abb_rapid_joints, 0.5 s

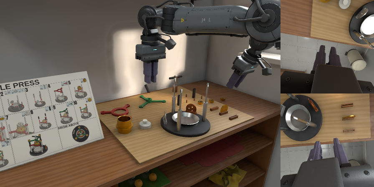R joints -21 25 -76 114 70 -51 3, 140 -67 213, 40 5 -92, 7 -100 -3, 30. L joints -37 -4 8 132 20 -95 -28, 210 310 281, 0 1 -100, 0 -100 -1, 13. Torso joints 757. Base. Camera -401 716 505, 80 -48 -36, -51 -86 -1
T_ROB_R: MoveAbsJ [-21.5,25.0,-75.5,114.4,70.5,-50.6,2.6], vmax, fine, tool0;
T_ROB_R: g_MoveTo 30.1;
T_ROB_L: MoveAbsJ [-37.1,-3.7,8.2,131.9,19.7,-94.9,-28.5], vmax, fine, tool0;
T_ROB_L: g_MoveTo 12.6;
Set_torso [756.6];
Set_base [0.0,0.0,0.0];

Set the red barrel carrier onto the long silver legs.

T_ROB_R: MoveAbsJ [-25.8,25.8,-68.7,118.5,71.9,-52.2,-1.4], vmax, fine, tool0;
T_ROB_L: MoveAbsJ [-37.2,-3.6,8.1,131.8,19.6,-94.8,-28.4], vmax, fine, tool0;
